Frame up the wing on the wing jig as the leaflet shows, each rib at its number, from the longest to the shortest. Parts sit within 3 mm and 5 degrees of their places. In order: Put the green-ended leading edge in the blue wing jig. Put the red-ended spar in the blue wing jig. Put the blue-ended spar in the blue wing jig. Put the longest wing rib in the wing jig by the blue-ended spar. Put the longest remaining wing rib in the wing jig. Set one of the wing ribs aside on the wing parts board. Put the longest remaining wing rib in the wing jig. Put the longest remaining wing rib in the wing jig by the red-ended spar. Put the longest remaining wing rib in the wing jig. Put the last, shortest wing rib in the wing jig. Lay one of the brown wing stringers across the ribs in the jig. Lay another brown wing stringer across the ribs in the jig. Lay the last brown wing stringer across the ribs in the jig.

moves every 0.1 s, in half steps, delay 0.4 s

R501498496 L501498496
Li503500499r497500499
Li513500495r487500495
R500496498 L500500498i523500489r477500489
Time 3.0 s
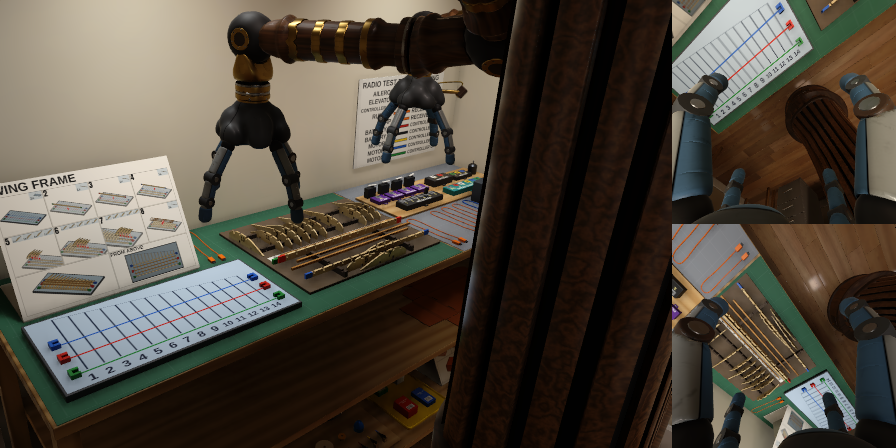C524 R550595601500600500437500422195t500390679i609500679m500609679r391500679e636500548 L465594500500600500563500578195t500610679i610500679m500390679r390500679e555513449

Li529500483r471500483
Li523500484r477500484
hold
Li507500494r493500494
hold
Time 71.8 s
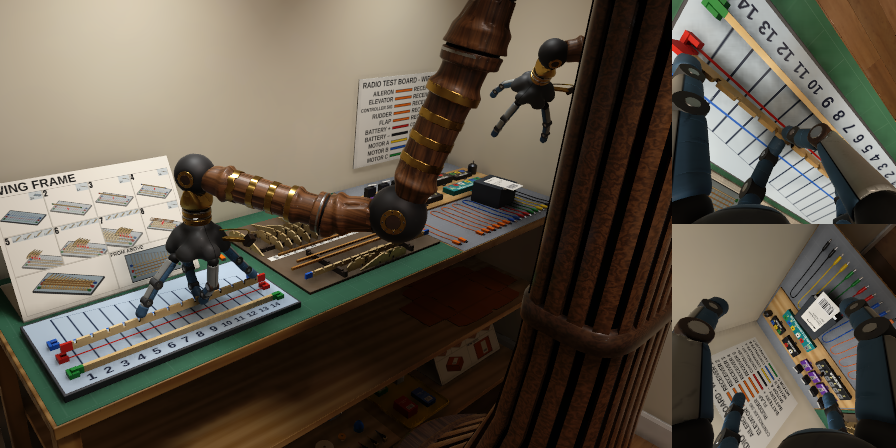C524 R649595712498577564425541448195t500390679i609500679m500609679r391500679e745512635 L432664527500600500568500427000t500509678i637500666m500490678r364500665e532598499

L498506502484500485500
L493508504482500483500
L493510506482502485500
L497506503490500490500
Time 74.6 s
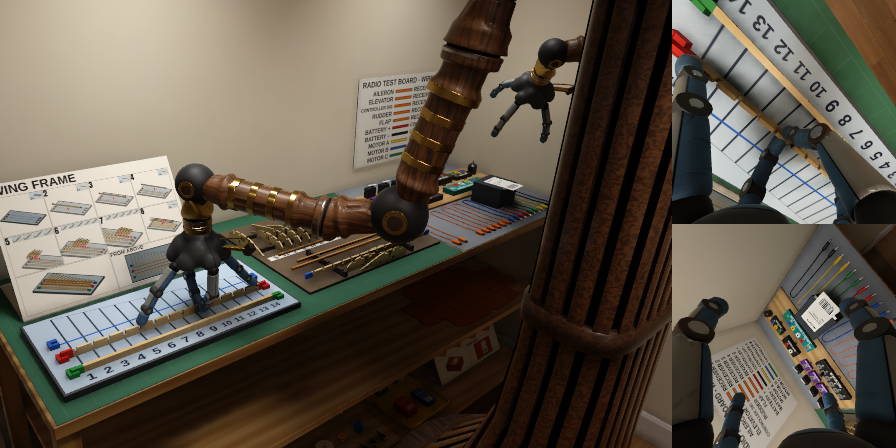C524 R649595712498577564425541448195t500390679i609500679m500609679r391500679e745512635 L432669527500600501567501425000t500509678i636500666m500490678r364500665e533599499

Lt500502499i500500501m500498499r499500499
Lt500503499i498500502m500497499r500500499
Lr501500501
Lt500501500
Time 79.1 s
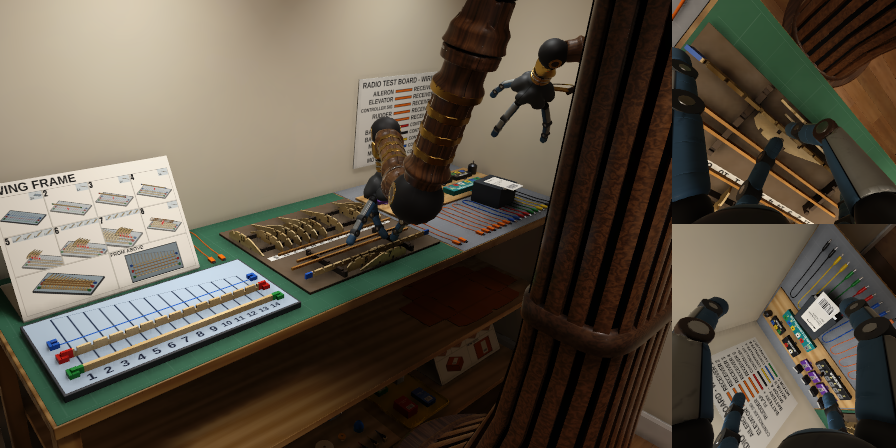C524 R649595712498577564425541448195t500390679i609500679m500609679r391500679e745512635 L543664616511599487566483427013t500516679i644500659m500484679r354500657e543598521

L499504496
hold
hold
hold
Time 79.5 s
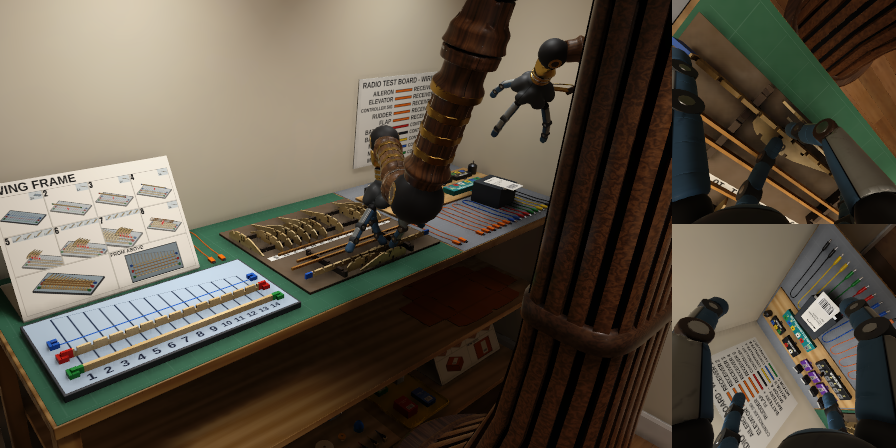C524 R649595712498577564425541448195t500390679i609500679m500609679r391500679e745512635 L543668616511599487566483427013t500516679i644500659m500484679r354500657e543598521

Lt500495500i502500498m500504500
hold
Lt500495500m500505500
Lt500495500m500505500
Lt500499500m500505500
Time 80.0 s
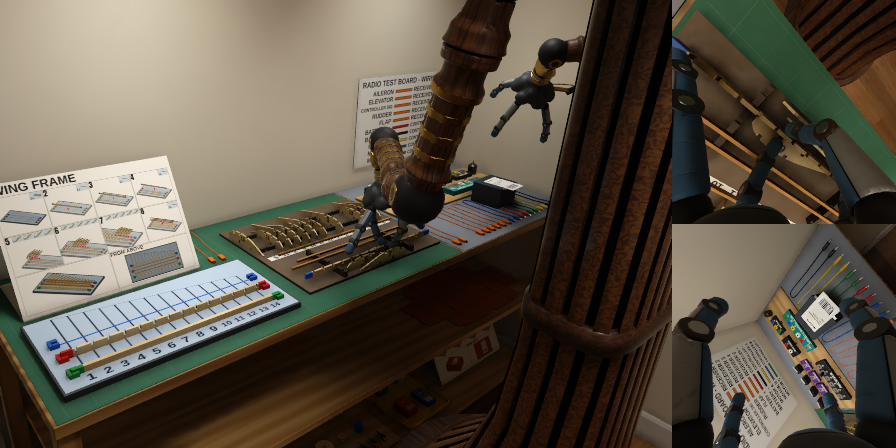C524 R649595712498577564425541448195t500390679i609500679m500609679r391500679e745512635 L543668616511599487566483427012t500515679i644500660m500484679r354500657e544598521

Lt500494496m500508495r501500501
Lt500482488i499500500m500525482r506500505
Lt500471479i496500504m500538468r507500506
Lt500469476i493500506m500541464r508500506
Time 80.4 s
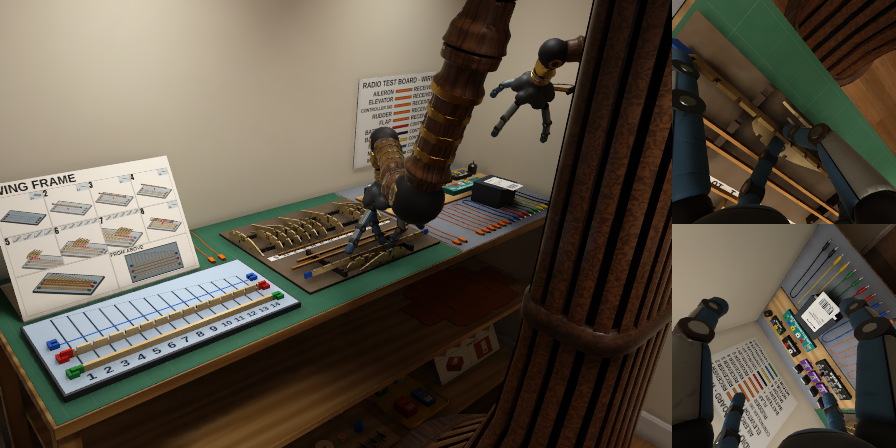C524 R649595712498577564425541448195t500390679i609500679m500609679r391500679e745512635 L543668616511599487566483427003t500511680i643500660m500488680r354500657e544598521

Li493500505r508500506
L500490498t500470477i492500506r508500506
L498478500i492500506r508500506
L491464496i492500506
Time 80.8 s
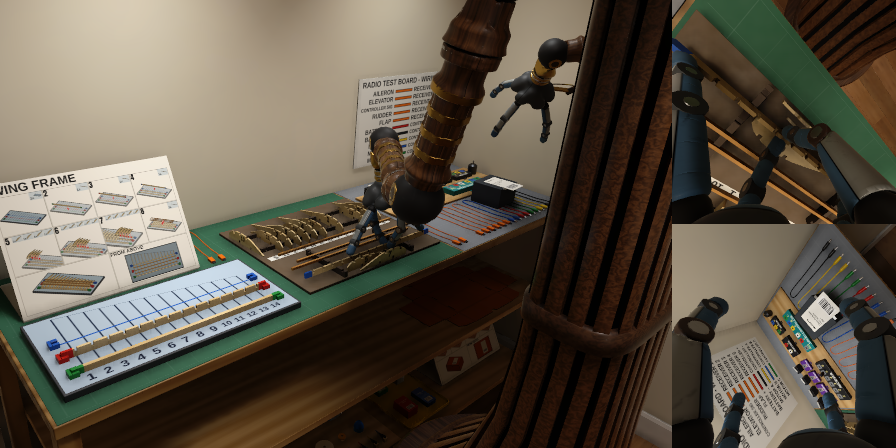C524 R649595712498577564425541448195t500390679i609500679m500609679r391500679e745512635 L543668616511599487566483427000t500509678i639500664m500491678r360500663e544598521

L481448488
L457450473
L428468450
L406484435500500500500
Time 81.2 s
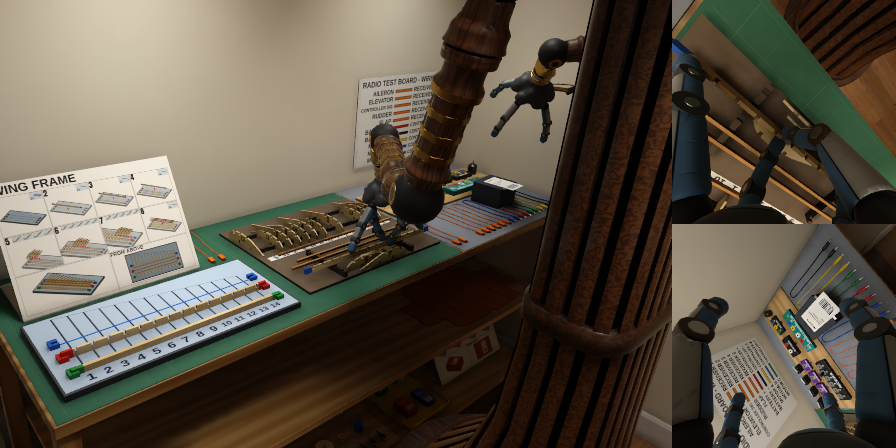C524 R649595712498577564425541448195t500390679i609500679m500609679r391500679e745512635 L542664616511599488566483427000t500509678i636500666m500490678r363500665e543598521

L396494427502500502500
L391500424501500504500
L391500424501500506500
L389500424503500505500
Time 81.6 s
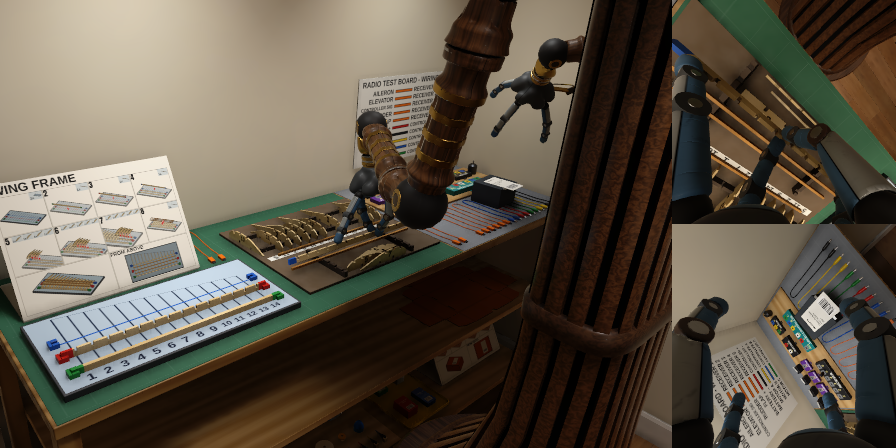C524 R649595712498577564425541448195t500390679i609500679m500609679r391500679e745512635 L528656607511599488566484427000t500509678i636500666m500490678r362500664e546600515

L389500422503500505500
L391500422504500507500
L391500422504498507500
L389500422504498507500
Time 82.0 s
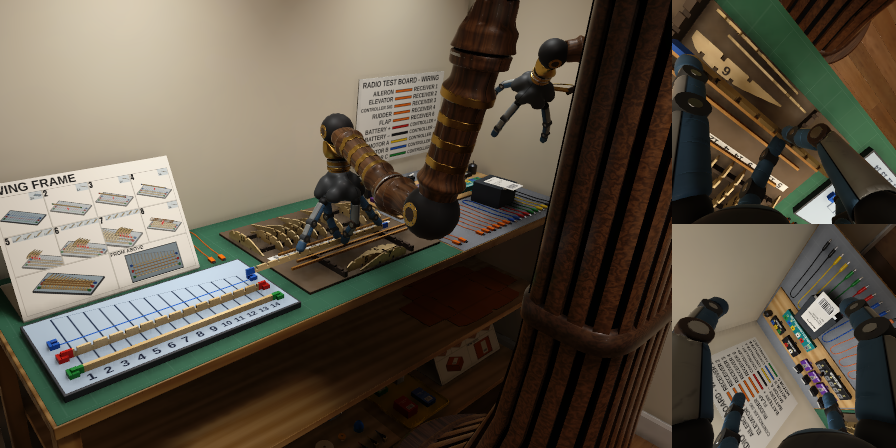C524 R649595712498577564425541448195t500390679i609500679m500609679r391500679e745512635 L504656591509599492566487426000t500509678i636500666m500490678r362500664e550601508

L389500424503500505500
L389500424503500505500
L389498424504500507500
L391498424503498505500e452492486
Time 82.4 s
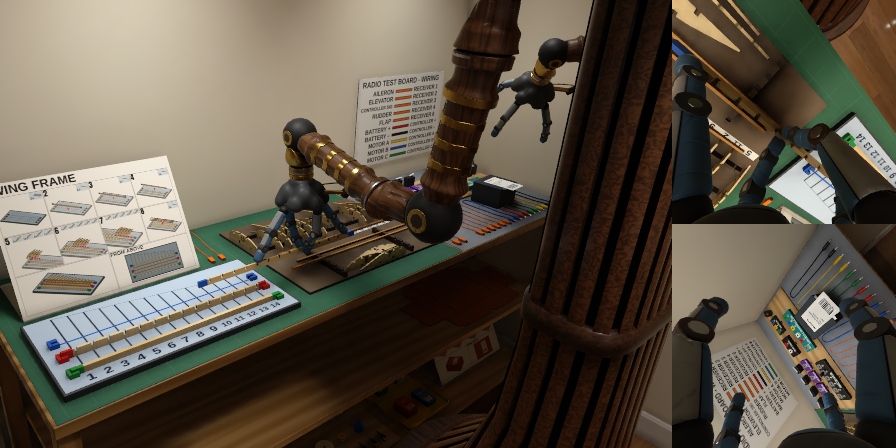C524 R649595712498577564425541448195t500390679i609500679m500609679r391500679e745512635 L480656574506600495567493426000t500509678i636500666m500490678r362500664e549601506

L391498424503498505500e443490484
L393500421e441486484
L394500427503500503500e437484485
L401504430
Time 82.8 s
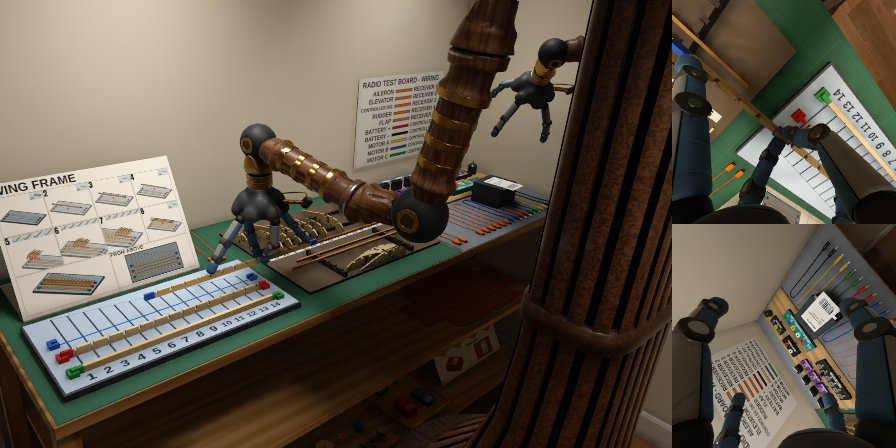C524 R649595712498577564425541448195t500390679i609500679m500609679r391500679e745512635 L455656558503600499568497426000t500509678i636500666m500490678r362500664e540600504

L415514441
L439524456
L469534478
L492534492
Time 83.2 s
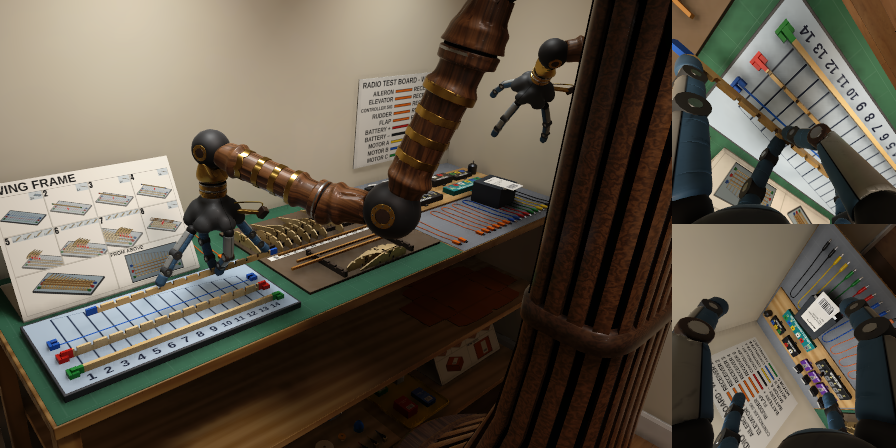C524 R649595712498577564425541448195t500390679i609500679m500609679r391500679e745512635 L432657542501600500568500426000t500509678i636500666m500490678r362500664e526596500

L500522498
L502510500
L502504500500500502500
hold
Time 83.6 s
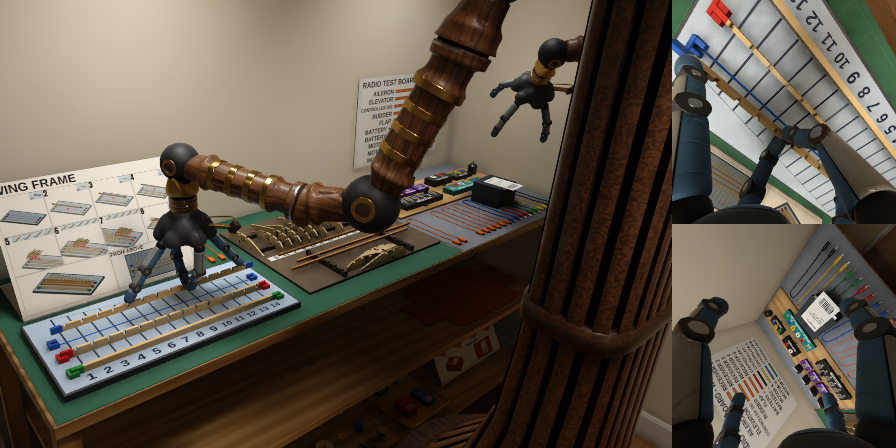C524 R649595712498577564425541448195t500390679i609500679m500609679r391500679e746512635 L423664536501600500568499427000t500509678i636500666m500490678r362500664e520594499

hold
hold
hold
hold
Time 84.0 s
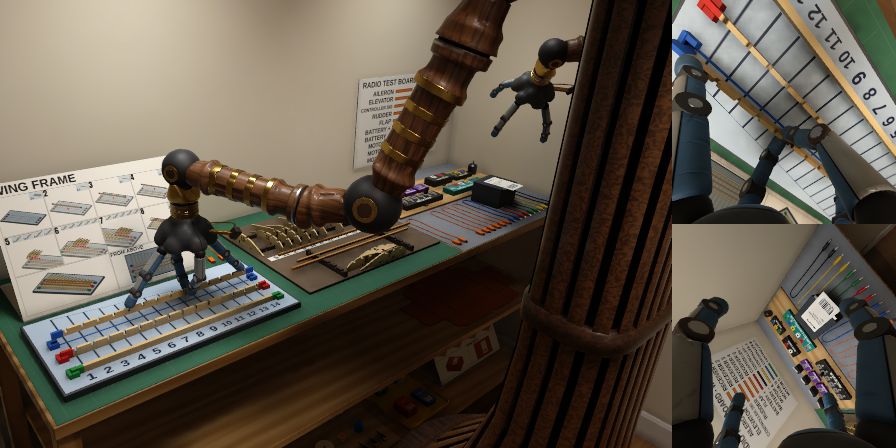C524 R649595712498577564425541448195t500390679i609500679m500609679r391500679e746512635 L423665536500600500568500427000t500509678i636500666m500490678r362500664e520594499

L502500500
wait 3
L500506500490502492500
L500512500482502483500
L497512503480502482500
L497510503482500485500
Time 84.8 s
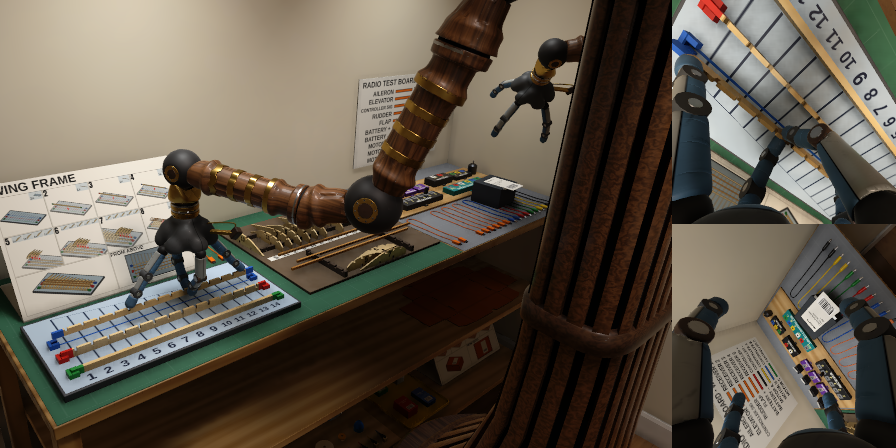C524 R649595712498577564425541448195t500390679i609500679m500609679r391500679e745512635 L424665537500600500568500427000t500509678i636500666m500490678r362500664e521595499

L496506501490500492500r508500505
L498504500
L498504500501500506500
L498502500504500509500
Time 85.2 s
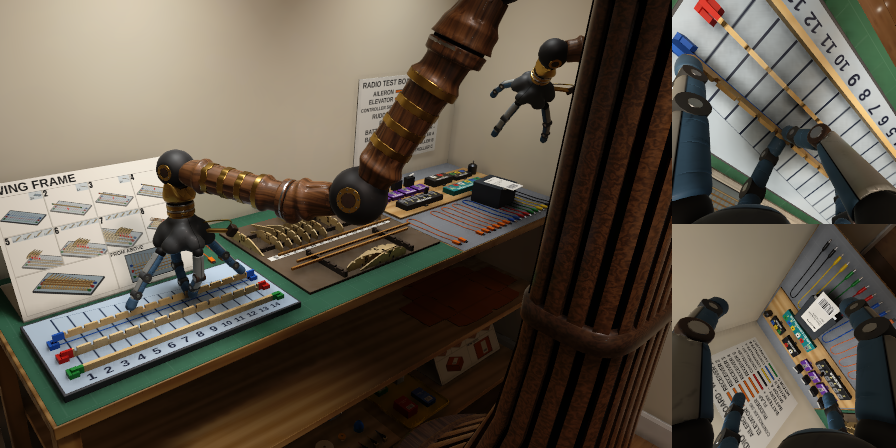C524 R649595712498577564425541448195t500390679i609500679m500609679r391500679e745512635 L423667537511599488566484427000t500509678i636500666m500490678r363500665e509589503

L497504497
L498504492m500541464r508500505
L498504490
L498504490
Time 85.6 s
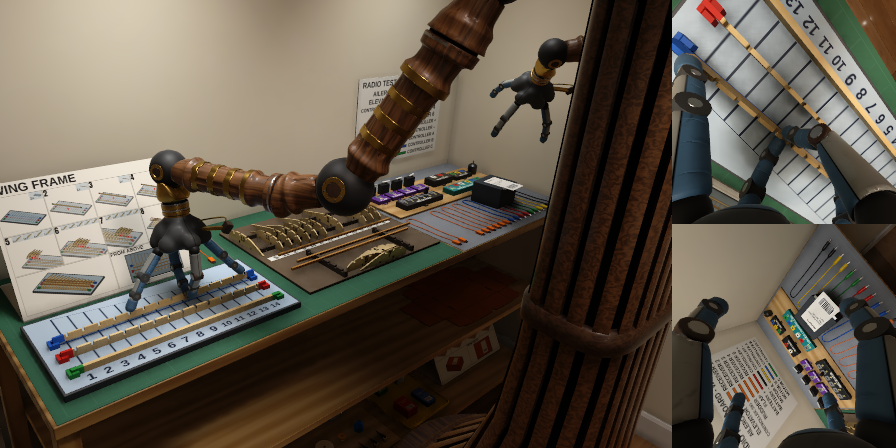C524 R649595712498577564425541448195t500390679i609500679m500609679r391500679e745512635 L423668537513598487566482427000t500509678i636500666m500491678r364500665e509589503

L499502494
L497500497
L496498499503500503500
L496500499506500507500
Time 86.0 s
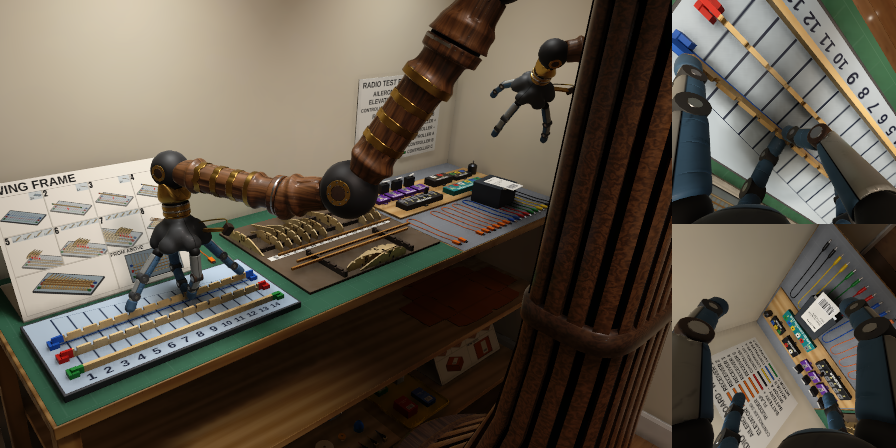C524 R649595712498577564425541448195t500390679i609500679m500609679r391500679e746512635 L423668537512599488566483427000t500509678i636500666m500490678r364500665e509589502

L498502498510500510500
L501504496513500513500
L503506495513500513500
L503506495510500510500
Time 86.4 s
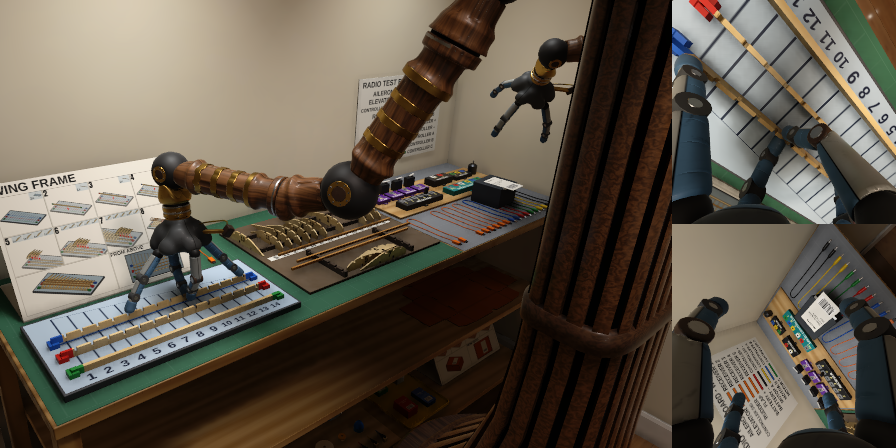C524 R649595712498577564425541448195t500390679i609500679m500609679r391500679e746512635 L423669537510599489566485427000t500509678i636500666m500491678r364500665e511590502

hold
L501504496502500502500
hold
hold
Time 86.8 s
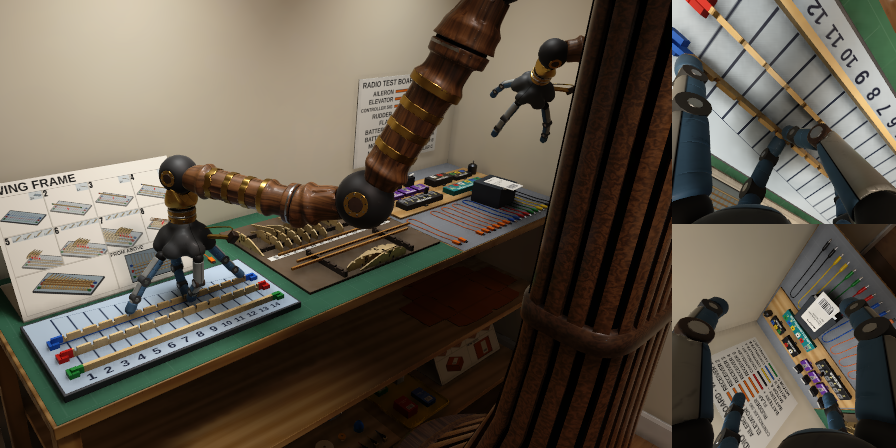C524 R649595712498577564425541448195t500390679i609500679m500609679r391500679e745512635 L423669536502600497567497426000t500509678i636500666m500491678r364500665e519594500

Lt500477484i497500502m500533474r506500504
Lt500492495i498500501m500512493r502500501
Lt500501500i501500500m500499500r501500500
Lt500501500i501500500m500499500r501500500
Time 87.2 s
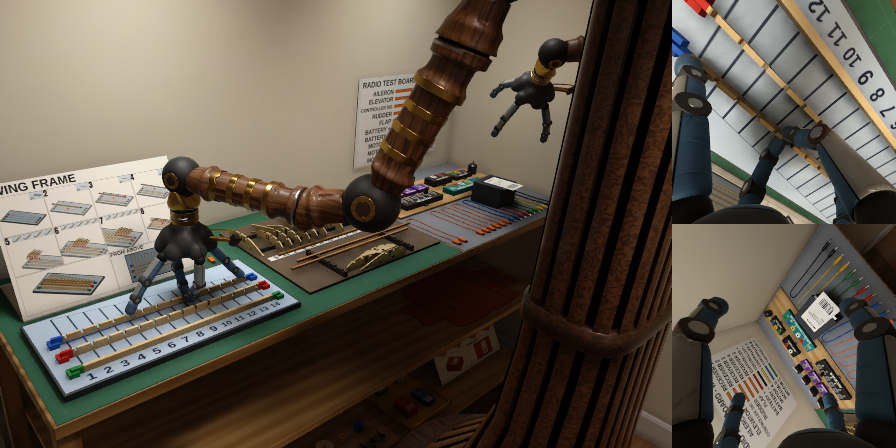C524 R649595712498577564425541448195t500390679i609500679m500609679r391500679e745512635 L423669536500600499567499426000t500509678i636500666m500490678r364500665e520594500

Lt500502500m500498500r501500501
Lt500502500i498500501m500498500
Lt500504500i499500501m500497500r502500502
Lm500496500r501500501
Lt500504500
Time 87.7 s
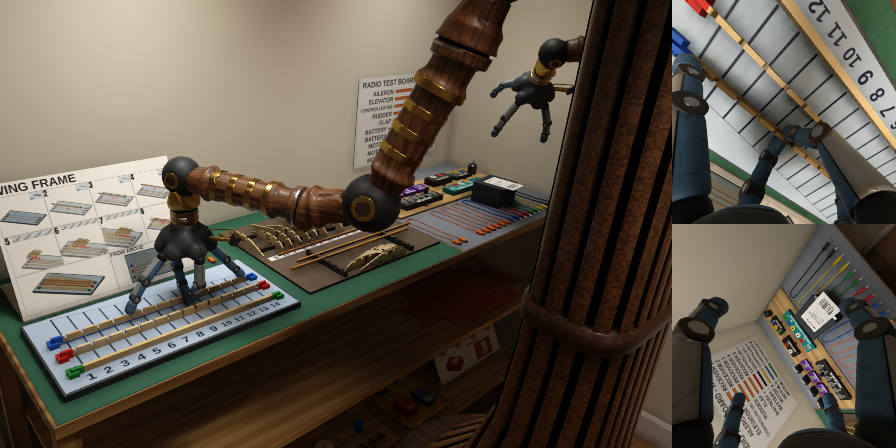C524 R649595712498577564425541448195t500390679i609500679m500609679r391500679e745512635 L423669536500600499567499426002t500511678i637500665m500489678r363500664e520594500

Lm500496501
L500502498t500503501
L500500498t500504502i510500492m500496502r490500493
L500498498t500499500i508500493m500503499r492500495
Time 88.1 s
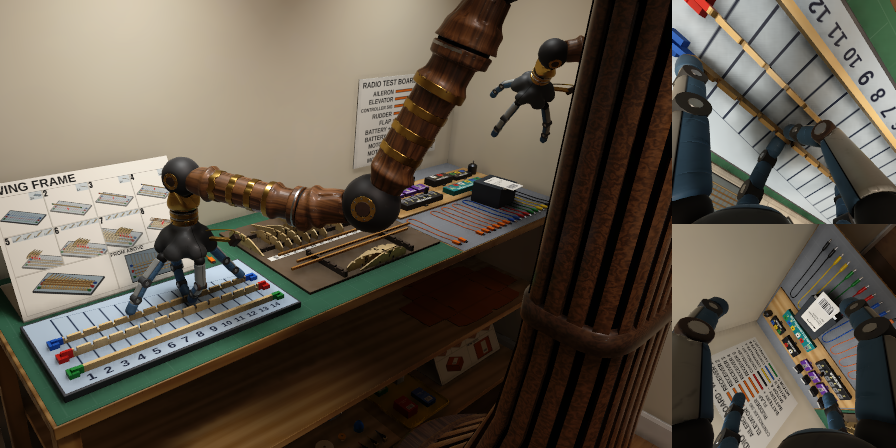C524 R649595712498577564425541448195t500390679i609500679m500609679r391500679e745512635 L423670536501600499567499426006t500513677i636500666m500487677r364500665e520594500

L500494498t500494497i504500497m500509495r501500501
L502488498t500490495i496500503m500514492r507500506
L502478498t500503502i505500496m500496503r496500497
L502468498t500505503i506500494m500493504
L505452505t500506503i507500494m500492504
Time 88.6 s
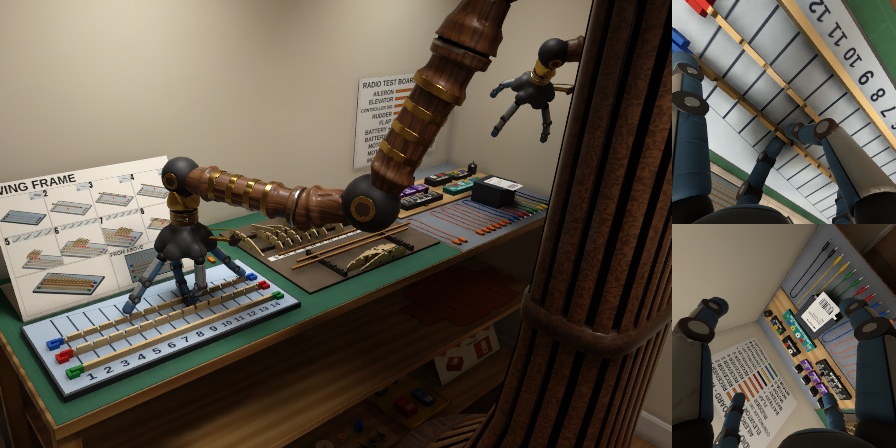C524 R649595712498577564425541448195t500390679i609500679m500609679r391500679e745512635 L423669536501600499567499426009t500515678i641500662m500486677r357500660e520594500

L513440520t500502501m500496502
L534452552500494500500m500499500r497500497
L555472584500486500500m500501500
L570488603500474500500
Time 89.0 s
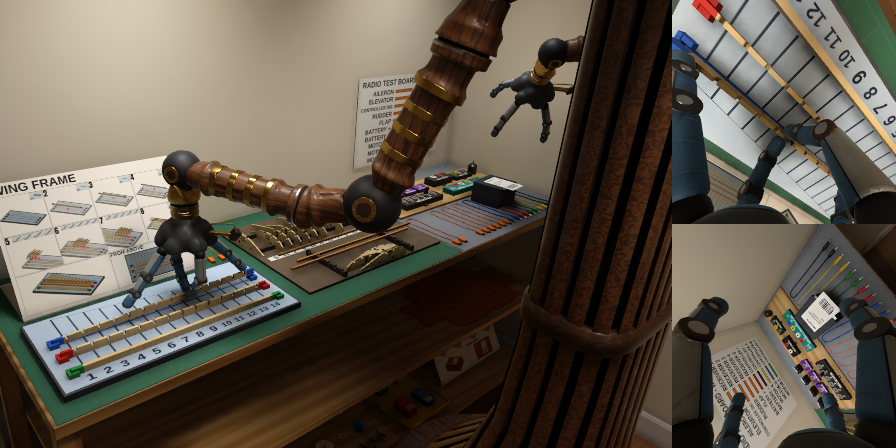C524 R649595712498577564425541448195t500390679i609500679m500609679r391500679e746512635 L423663537500600499567499426010t500515679i644500659m500485678r357500660e521594500

L573496609502464500500r497500497e518504525
L574500611502456500500e511502524
L573500609502450500500r496500496
L571500607502446500500
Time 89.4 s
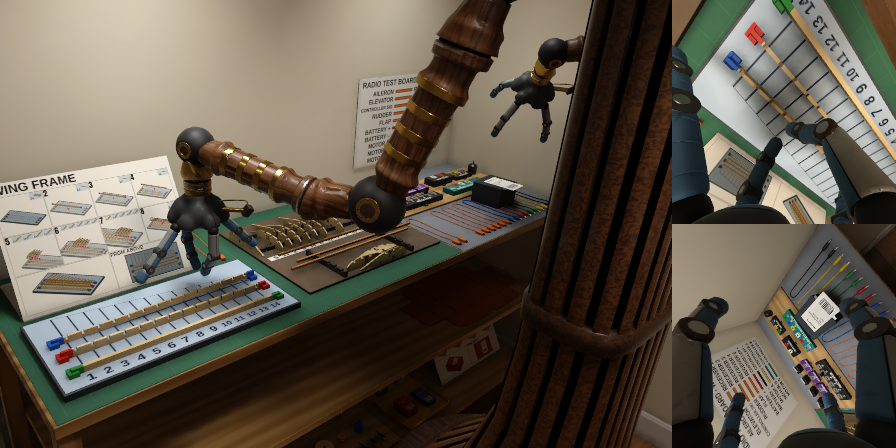C524 R649595712498577564425541448195t500390679i609500679m500609679r391500679e745512635 L432654551499600499572500431014t500517679i646500657m500483679r357500660e525596504

L568500602502444500500
L565500598502446500500
L564500596504446499500
L564498596504444499500
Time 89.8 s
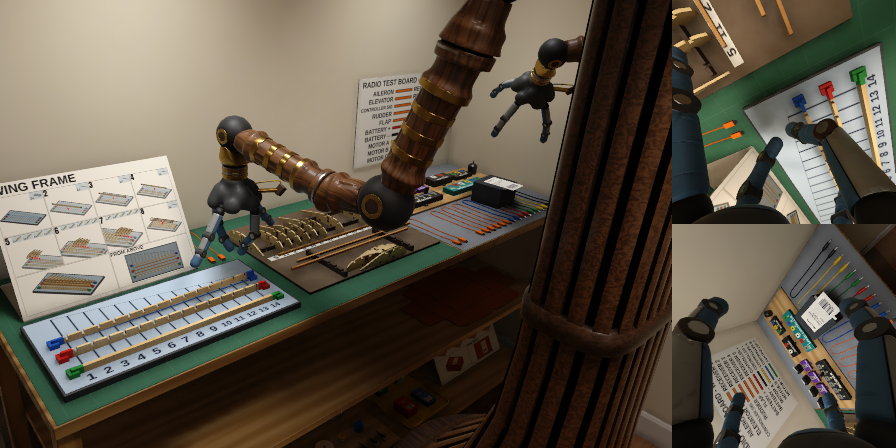C524 R649595712498577564425541448195t500390679i609500679m500609679r391500679e745512635 L449654575499600499592500461013t500517679i646500657m500484679r357500660e528596510

L565498598502444500500
L567498600502446500500
L570500603502446500500
L571498607502448500500
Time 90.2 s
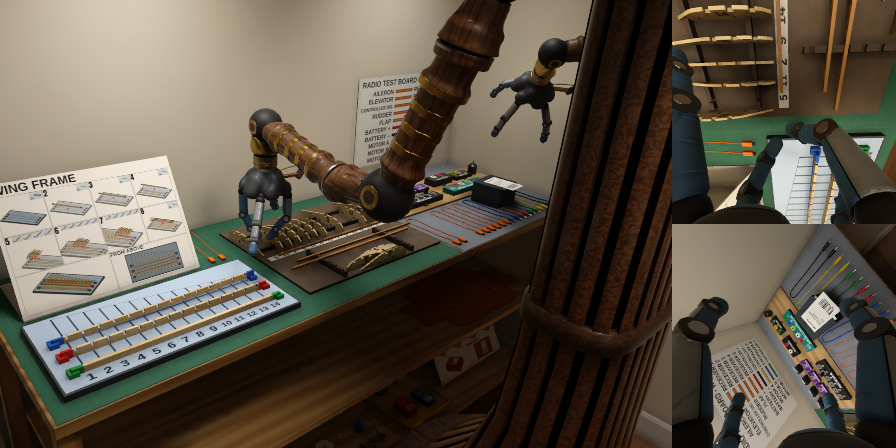C524 R649595712498577564425541448195t500390679i609500679m500609679r391500679e745512635 L463655598500600499600500503013t500517679i646500657m500484679r357500660e528595519

L571498609504452501500e490472568
L573498609504460501500e491468572
L570498605504470499500
L564502596502484500500
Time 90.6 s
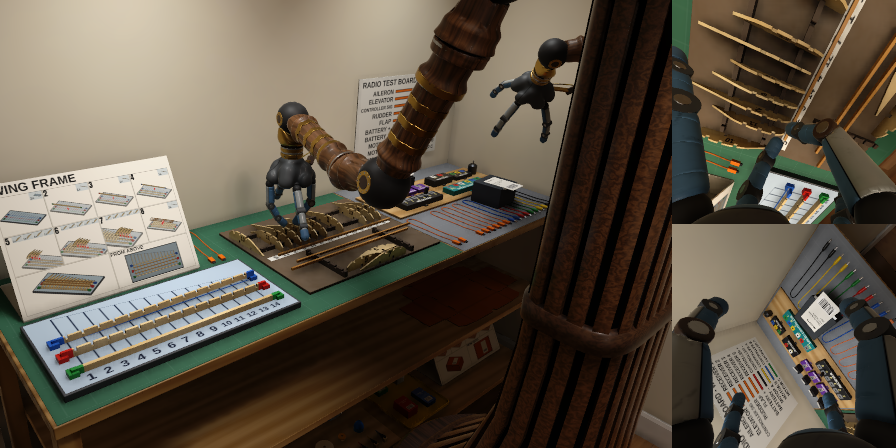C524 R649595712498577564425541448195t500390679i609500679m500609679r391500679e745512635 L478655621500600498590501544013t500517679i646500657m500484679r357500660e527591532

L553508581502494500500
L536518553
L518526527
L506522509
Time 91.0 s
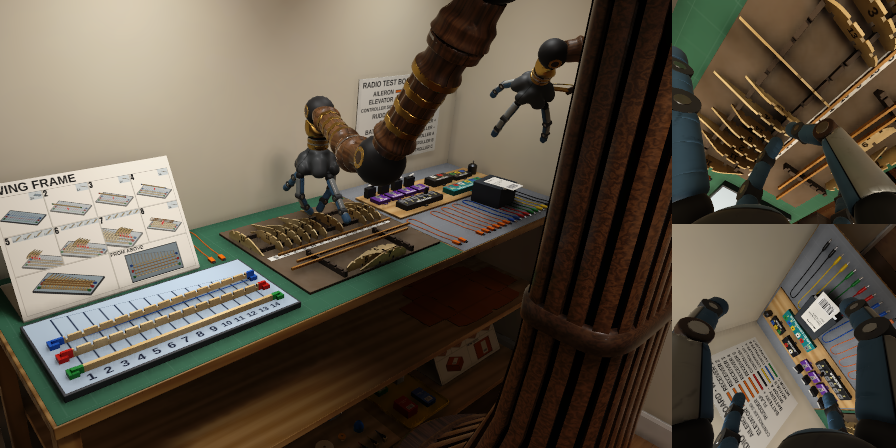C524 R649595712498577564425541448195t500390679i609500679m500609679r391500679e745512635 L494655645499600499575501566013t500517679i646500657m500484679r357500660e526583548

L498514500
L497506497
hold
hold
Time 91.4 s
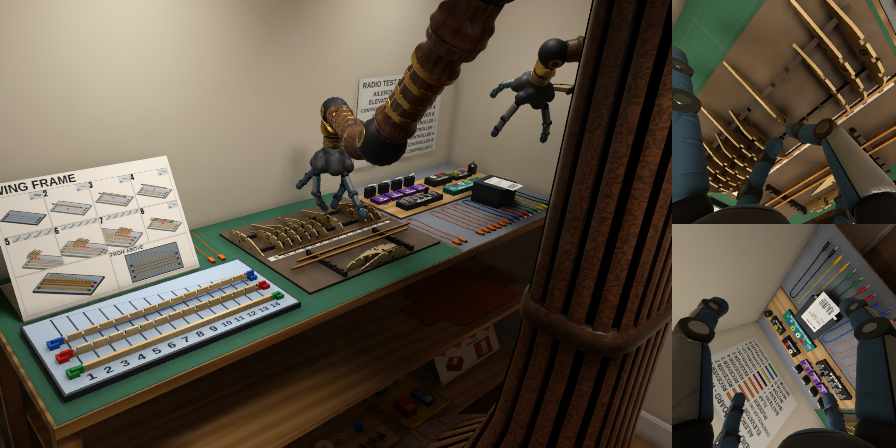C524 R649595712498577564425541448195t500390679i609500679m500609679r391500679e745512635 L501659656499600499574501567013t500517679i646500657m500484679r357500660e527579556

hold
hold
L499498496
hold
